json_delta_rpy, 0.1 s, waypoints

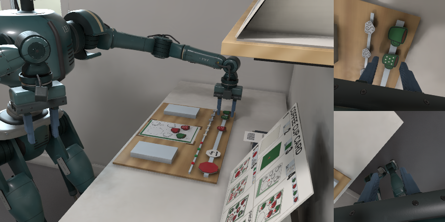R 350 -241 220, -1 0 -100, -34 -94 1, 45. L 514 536 41, -1 -1 -100, 96 26 -1, 46. Base. Camera 952 -687 588, -47 79 -39, 85 52 3

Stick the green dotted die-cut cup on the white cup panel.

{"right": {"position": {"x": 0.0, "y": 0.1, "z": -0.2}, "rotation": {"roll": 0.6, "pitch": 0.0, "yaw": -0.7}}, "left": {"position": {"x": 0.0, "y": 0.2, "z": -1.6}, "rotation": {"roll": 0.3, "pitch": -0.2, "yaw": 0.0}}, "base": {"forward": 0.3, "left": -0.5, "turn_left": 0.0}}
